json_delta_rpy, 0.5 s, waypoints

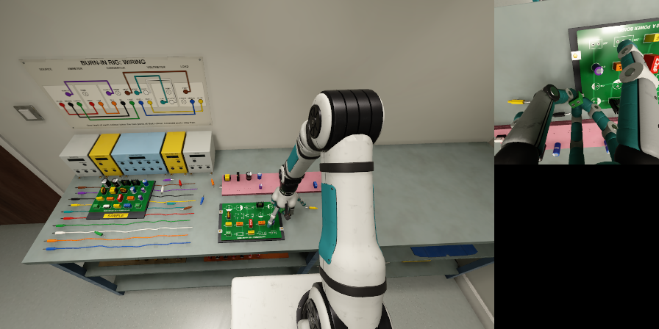R 494 9 75, 1 0 -100, 86 51 1, 10, tips 0 -14 146, 94 -31 143, 7 10 146, -7 10 146, -97 -32 141. Base. Camera 21 184 921, 66 -3 -75, -4 -100 0

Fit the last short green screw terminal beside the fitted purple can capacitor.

{"arm": {"position": {"x": -78.0, "y": 41.9, "z": -21.7}, "rotation": {"roll": 0.3, "pitch": 0.6, "yaw": -29.7}, "grip": 0.00, "thumb": {"thumb_x": 0.0, "thumb_y": 10.8, "thumb_z": -6.8}, "index": {"index_x": -5.0, "index_y": 1.6, "index_z": 2.2}, "middle": {"middle_x": -5.2, "middle_y": -7.3, "middle_z": -5.1}, "ring": {"ring_x": 5.1, "ring_y": -8.8, "ring_z": -5.1}, "little": {"little_x": 2.4, "little_y": 0.8, "little_z": 1.6}}, "base": {"forward": 0.0, "left": 0.1, "turn_left": 0.0}}
